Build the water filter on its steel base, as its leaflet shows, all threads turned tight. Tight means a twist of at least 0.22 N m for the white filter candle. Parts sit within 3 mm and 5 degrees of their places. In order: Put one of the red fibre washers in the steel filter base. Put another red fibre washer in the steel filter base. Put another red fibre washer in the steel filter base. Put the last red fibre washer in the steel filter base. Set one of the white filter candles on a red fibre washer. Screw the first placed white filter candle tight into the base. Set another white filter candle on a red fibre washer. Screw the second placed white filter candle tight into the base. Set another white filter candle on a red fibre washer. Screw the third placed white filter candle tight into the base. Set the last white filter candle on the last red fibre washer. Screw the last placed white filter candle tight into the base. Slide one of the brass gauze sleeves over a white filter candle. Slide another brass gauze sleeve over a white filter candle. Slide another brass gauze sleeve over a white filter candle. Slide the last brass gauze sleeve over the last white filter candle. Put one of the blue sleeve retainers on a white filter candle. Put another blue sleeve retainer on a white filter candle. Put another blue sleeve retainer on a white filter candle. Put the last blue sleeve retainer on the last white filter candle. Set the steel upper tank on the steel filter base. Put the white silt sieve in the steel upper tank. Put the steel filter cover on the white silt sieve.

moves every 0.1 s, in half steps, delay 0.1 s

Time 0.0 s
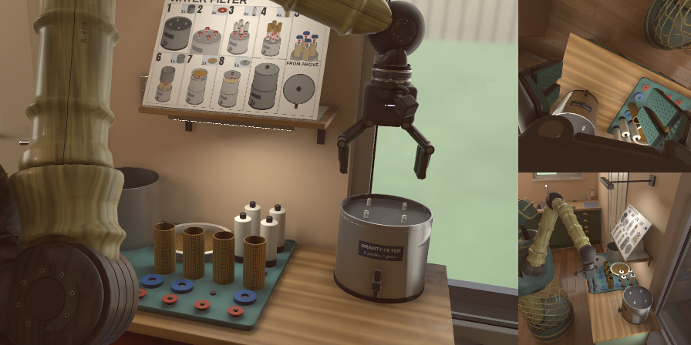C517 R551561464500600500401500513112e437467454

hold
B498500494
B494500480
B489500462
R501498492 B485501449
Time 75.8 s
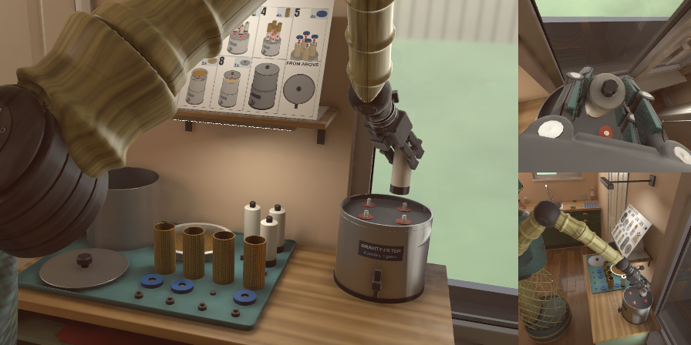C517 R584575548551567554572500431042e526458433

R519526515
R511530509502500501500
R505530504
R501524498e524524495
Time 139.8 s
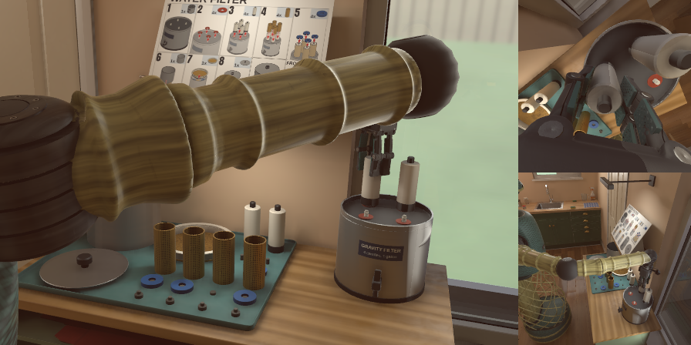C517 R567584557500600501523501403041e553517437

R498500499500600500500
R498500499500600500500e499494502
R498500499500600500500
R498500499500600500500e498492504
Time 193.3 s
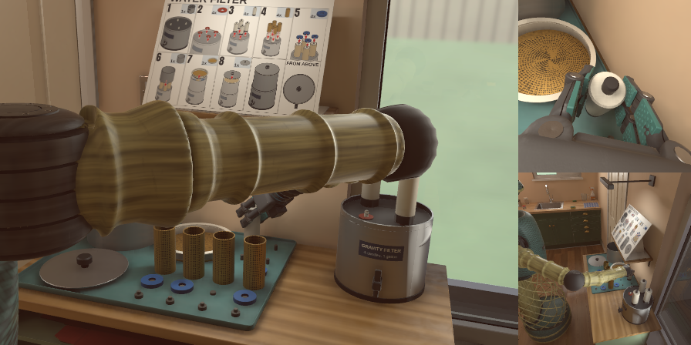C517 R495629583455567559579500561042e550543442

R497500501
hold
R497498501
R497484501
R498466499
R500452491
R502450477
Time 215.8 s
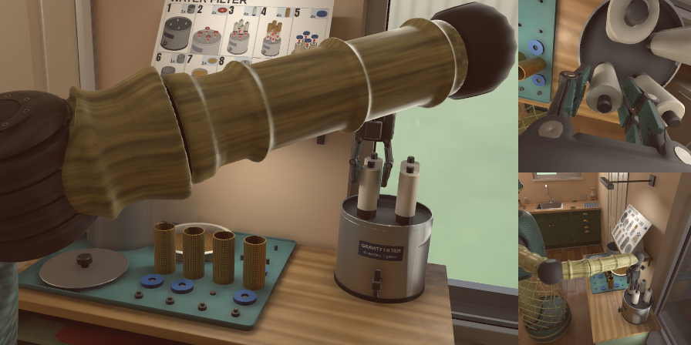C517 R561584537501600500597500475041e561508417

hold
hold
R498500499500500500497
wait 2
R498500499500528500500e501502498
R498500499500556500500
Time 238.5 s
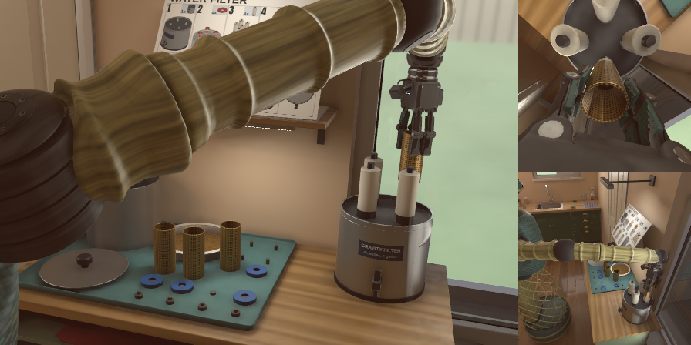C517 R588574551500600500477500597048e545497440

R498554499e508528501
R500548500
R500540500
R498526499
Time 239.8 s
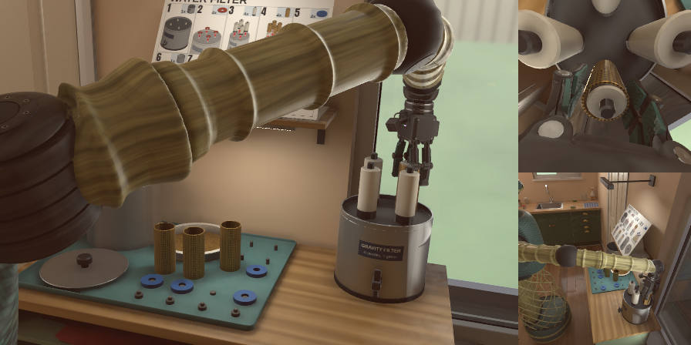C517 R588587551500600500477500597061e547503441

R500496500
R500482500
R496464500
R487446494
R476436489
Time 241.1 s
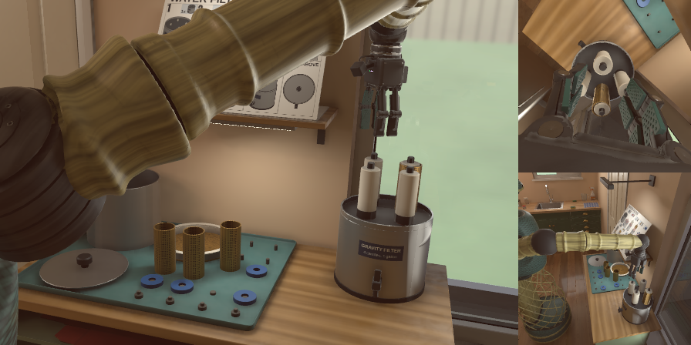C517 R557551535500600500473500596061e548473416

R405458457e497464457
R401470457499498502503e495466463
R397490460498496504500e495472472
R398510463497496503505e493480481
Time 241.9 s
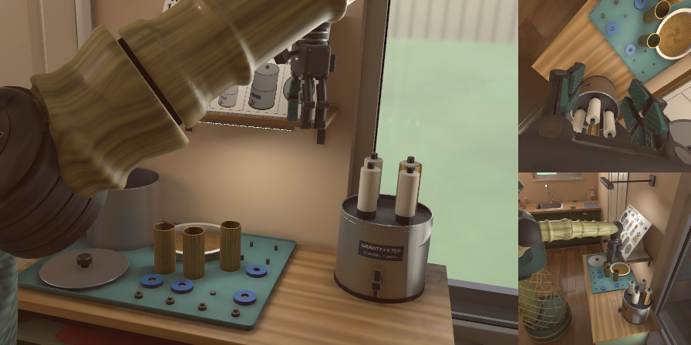C517 R516555519499600500469500595066e546464408

R419576494e486506540
R421576504e481508551
R422576513500500500500e476510562
R421578519e470514570
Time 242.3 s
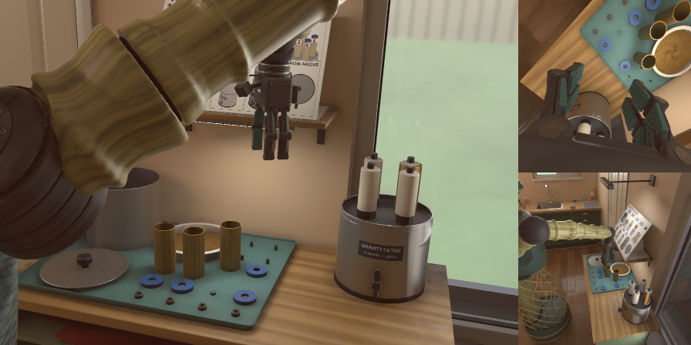C517 R498572519500600499469500595069e541465419

R422576526502498501500e464516576
R424574532e460520579
R427572540e458526584
R429574545501500498500e454532587
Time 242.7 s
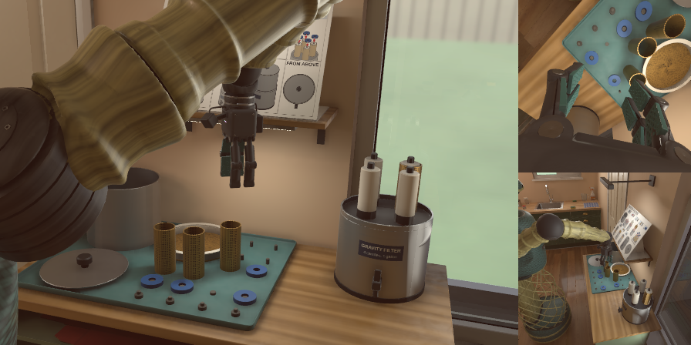C517 R484587525500600500468500595069e532469436

R431576546
R433576546
R437576542502498501500e454544573
R444576536e460548565
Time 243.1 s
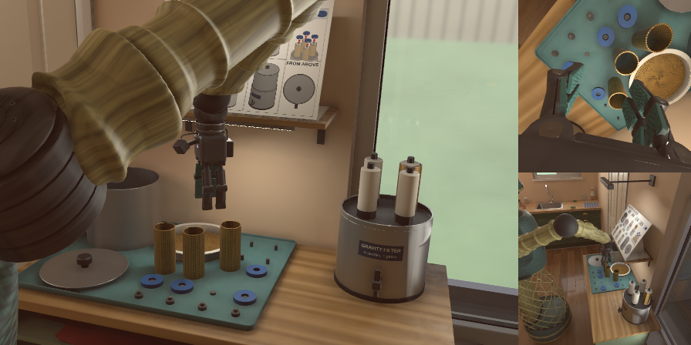C517 R469604535501600499468501595069e521478455

R464562526e470538546
R483542514e483526528
R493520506
hold
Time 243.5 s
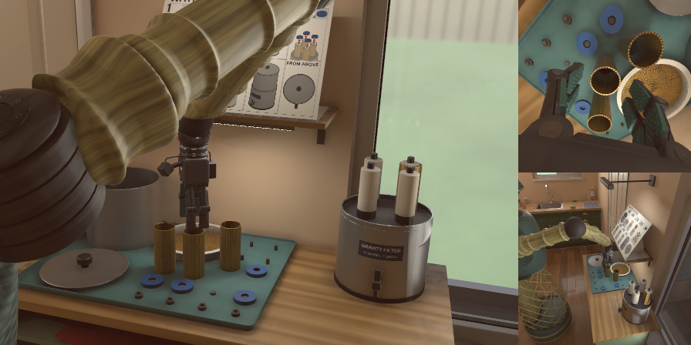C517 R462616540500600499467501594069e516484462

hold
hold
hold
R503514499
R505530498
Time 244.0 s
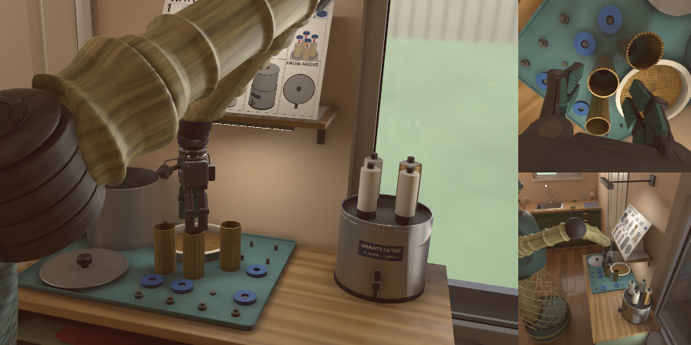C517 R462617540500600500467500594069e516484462

R504546500
R502554501e496532518
R500550500e497532516
R500536500e497522512
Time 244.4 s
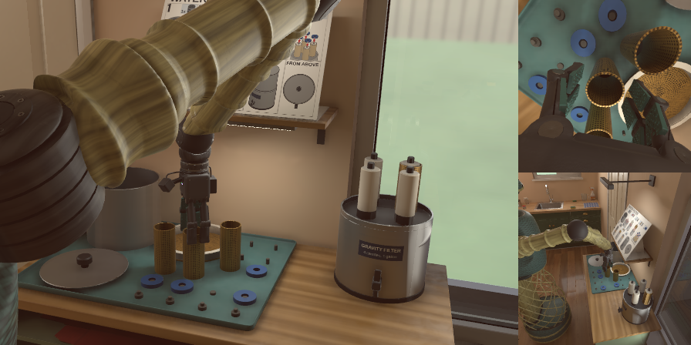C517 R463628540500600500467500594069e515491466

R500518500e498508505
Re499502502
hold
R498498499500500500493
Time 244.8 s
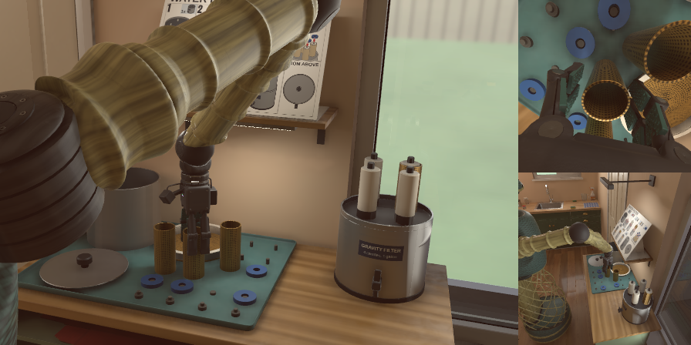C517 R463630540500600500467500594069e515492467

R498500499
hold
hold
R500500500500500500476
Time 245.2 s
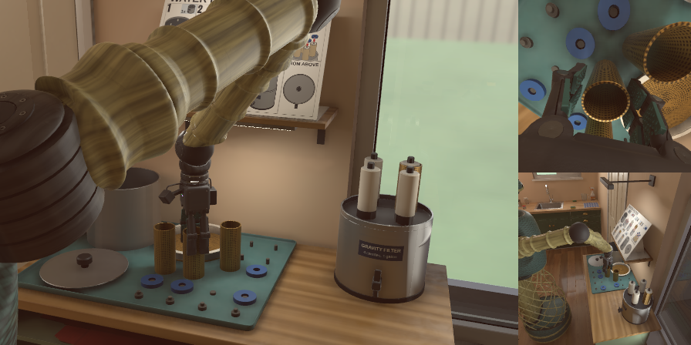C517 R463630540500600500467500594062e515492467

hold
hold
hold
hold
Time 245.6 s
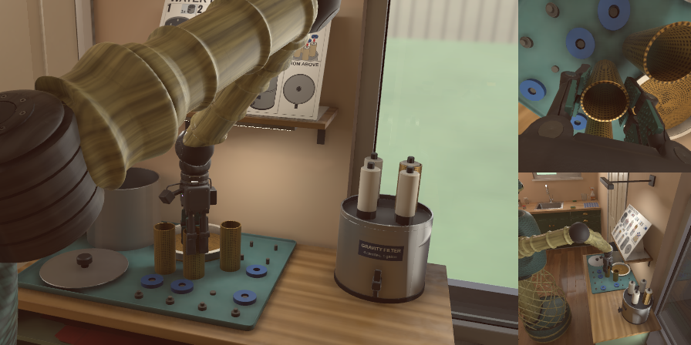C517 R463630540500600500467500594049e515492467

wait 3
R500502500
hold
hold
R500488500
R501470498
R505452489e515470476
R514444473e525462463
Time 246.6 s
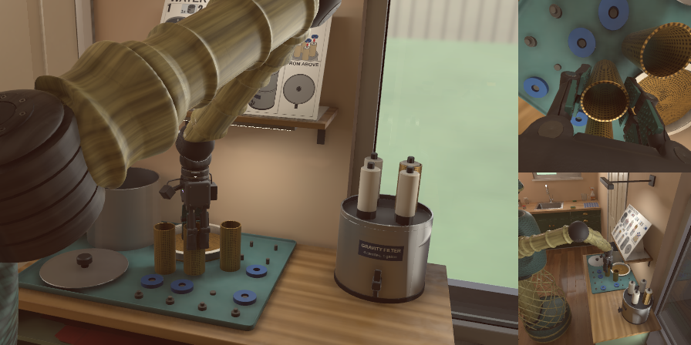C517 R464623538500600500467500594049e516488464

R531446450e536454448
R544456428500498500500e547454436
R554460424e553458427
R562460427e555464422
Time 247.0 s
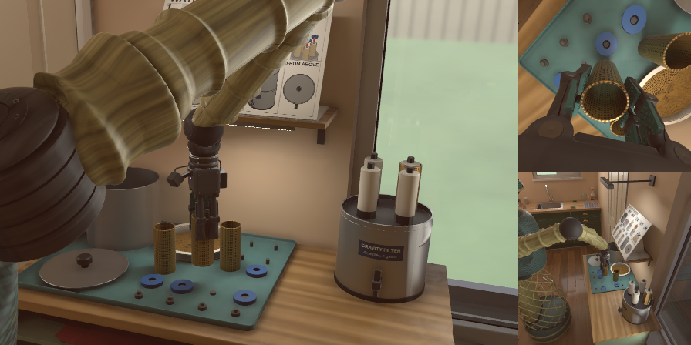C517 R473614525500600501466499594049e526478450

R568454441e553472421
R576446458498498499500e552476418
R579438472e550480419
R579434481e544484423
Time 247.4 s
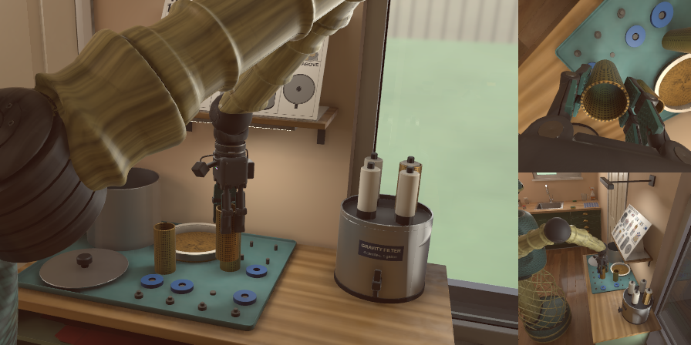C517 R489602515500600501465499594049e538472432

R579434490498498499500e538488430
R581432495e532490435
R581432500498498499500e527492440
R580432503e525496445
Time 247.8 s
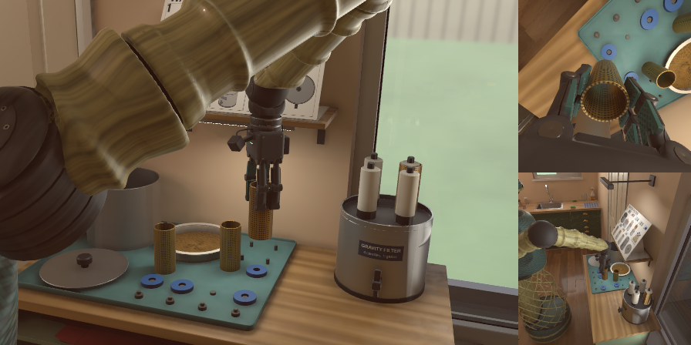C517 R506588513500600501464499593049e546470416

R581432506498498499500e522498451
R580434508498496499500e518498455
R581436510e515500463
R583436511501496498500e512500468
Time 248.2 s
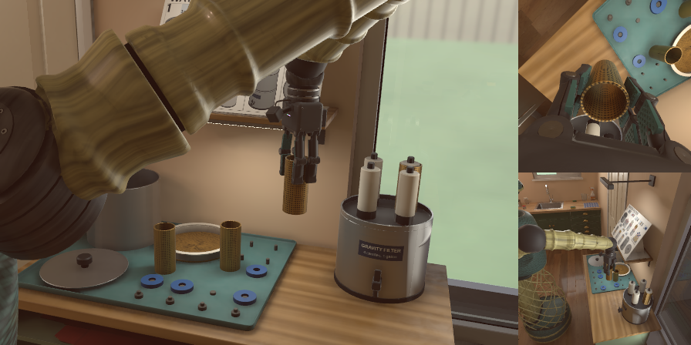C517 R524573515500600500462500592049e550470406

R585438512e511502476
R585442516e507502484
R586446519498498499500e505504494
R587448522498496499500e504506502
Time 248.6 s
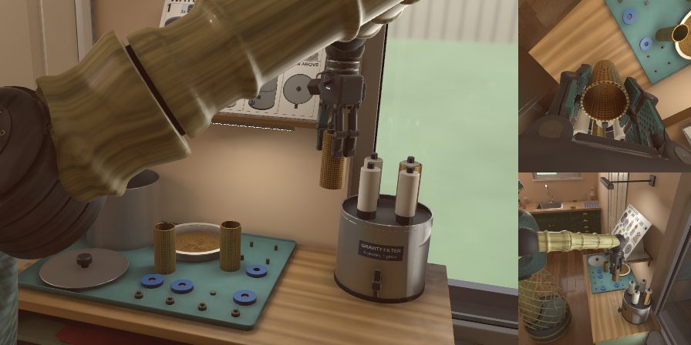C517 R543560518499600500460500592049e552471402

R588452524e501506507
R589454527501498498500e498508514
R588458529e496510523
R589464531501498498500e495512531
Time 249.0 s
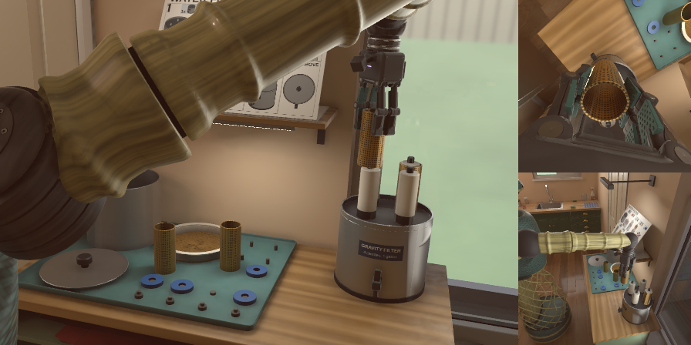C517 R563550523499600500458500591049e552473405

R588468533e494514537
R581472530e493516541
R561484521e494514532
R536498512
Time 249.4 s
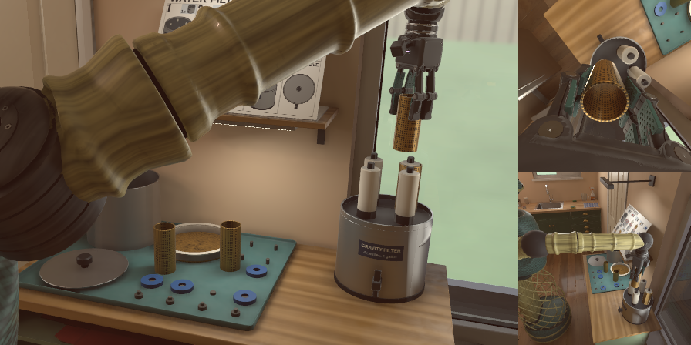C517 R582544530499600500458500591049e551476413

R515502507
hold
hold
hold
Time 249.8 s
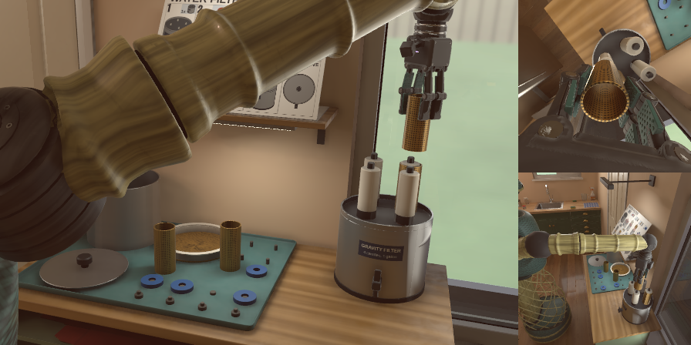C517 R583545530500600500458500591049e551477415

hold
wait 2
R496498500
hold
hold
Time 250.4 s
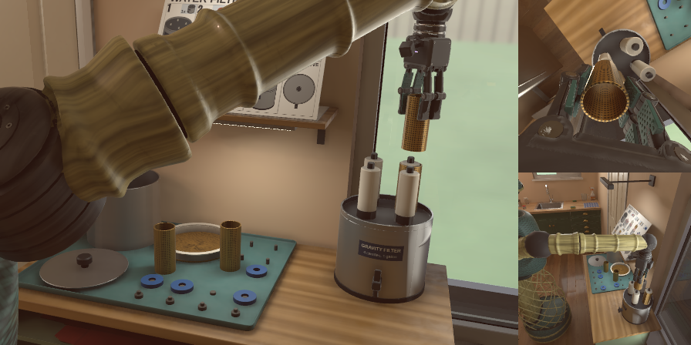C517 R582545531500600500458500591049e551477415

hold
R497508501
R497518501498498499500
R497526501
R497528501
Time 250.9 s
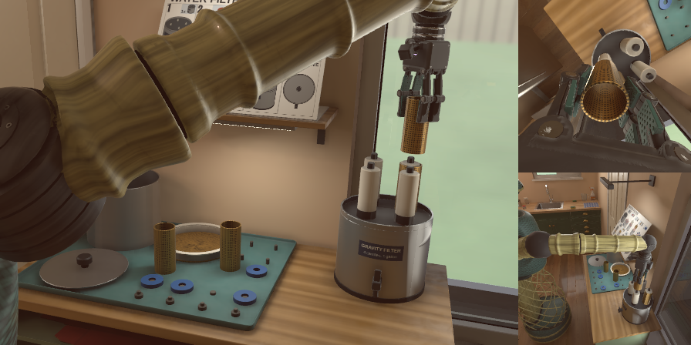C517 R582547531500600499457501590049e551478415

R497530501
R497530501
R496530498e508514501
R498530499e507514499
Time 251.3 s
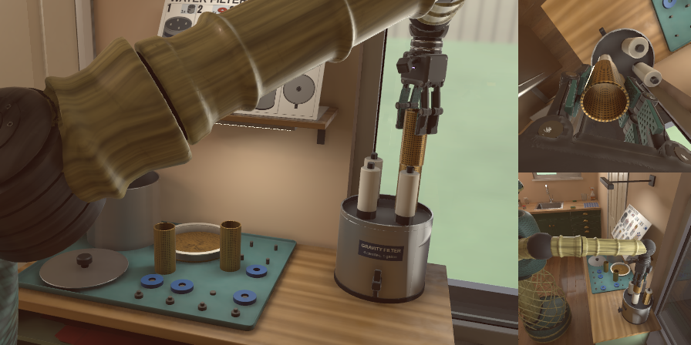C517 R582554531500600499457501590049e552480416

R498532499e506514501
R498536499e505512502
R498544499e507516503
R500552500e508522506
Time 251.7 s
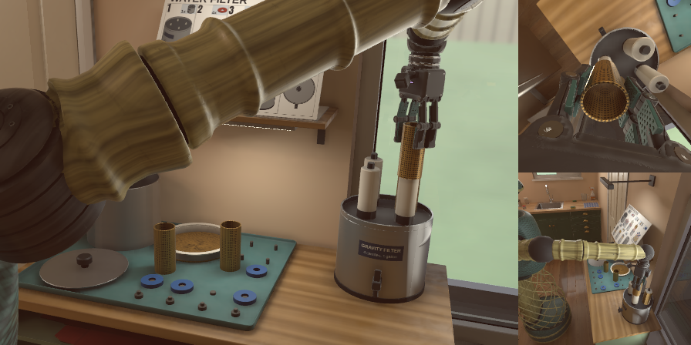C517 R582562531500600499457501590049e553483416

R500556500e508522506
R498556499e508522506
R498556499e506522507
R498554499501502498500e506522507
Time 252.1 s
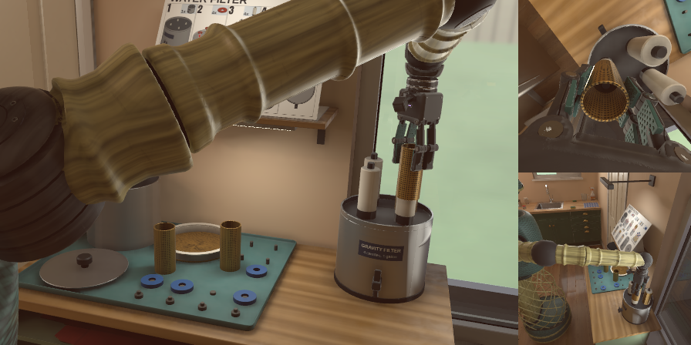C517 R582575531500600499457501590049e555489418

R498548499
R498540499
R498528499
R498516499
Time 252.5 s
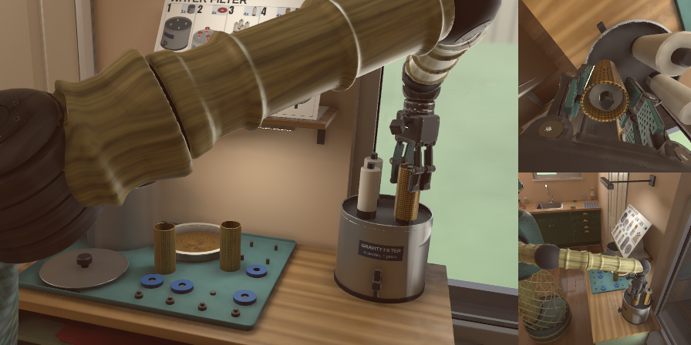C517 R582586531500600500458501591049e555492419

hold
hold
hold
hold
R498498499500500500511
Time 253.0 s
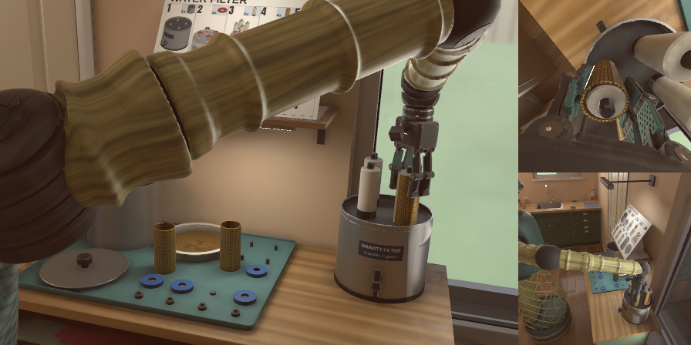C517 R582587531501600500458501591049e555492419

hold
hold
hold
R499496502
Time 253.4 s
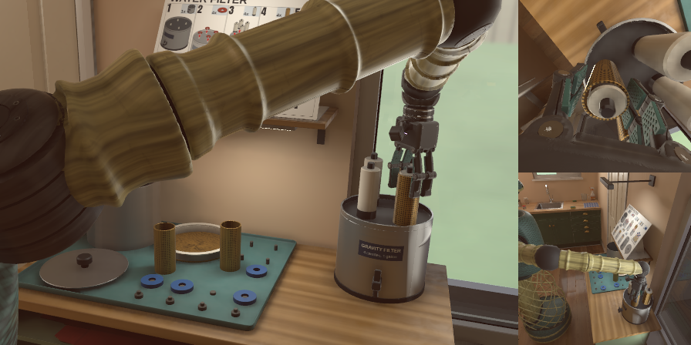C517 R582587531501600500458500591061e556492419

R497484501
R496466498
R490448493e499480487
R479438488e501474478
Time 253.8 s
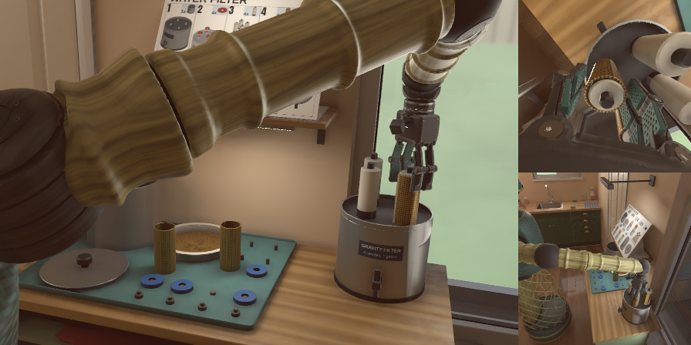C517 R582581530501600500458501591061e555489418

R455440473e502462461
R430450460e502456446
R413464454e502460448
R404480459499498502500e499466458
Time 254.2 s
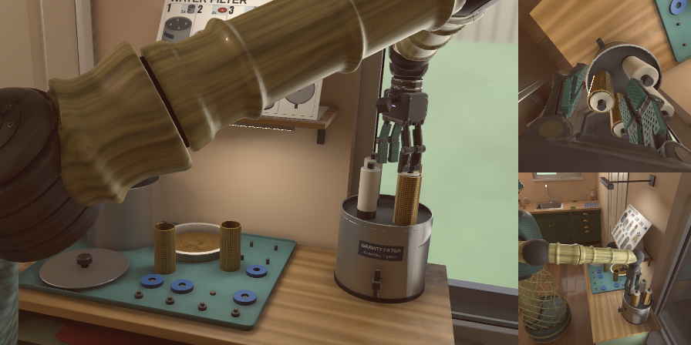C517 R568570522501600500458500591061e556480407

R399500470e496472474
R395514479e493480490
R394524487e489484504
R396530492500500500503e486486516
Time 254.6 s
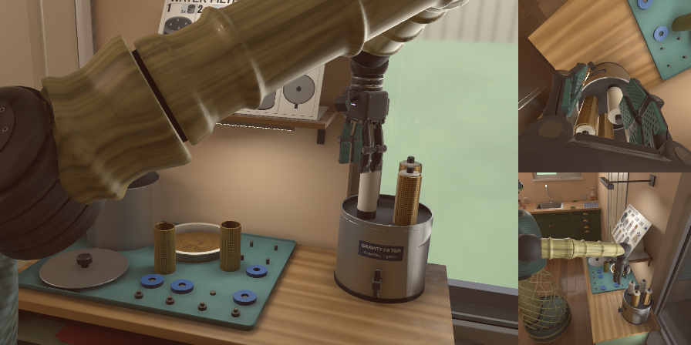C517 R543573517501600500457500590061e554475404

R396534497e485488524
R397536500e483492532
R401540501
R401540506
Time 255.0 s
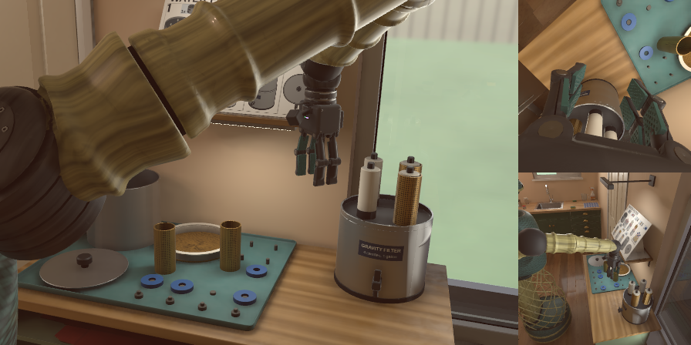C517 R521581517501600500457500590064e550472411

R401538510e472494551
R399538514501498503504e471500555
R400538516e466500561
R402536522500500500506e459500567
